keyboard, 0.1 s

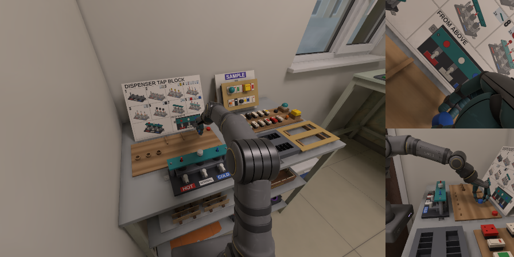R 37 489 600, 0 100 0, -34 0 94, 17, tips 13 22 105, 18 51 106, 3 53 106. Camera 537, 0 62 79, 100 0 0

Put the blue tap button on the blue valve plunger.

> d7 r10 s20 x15
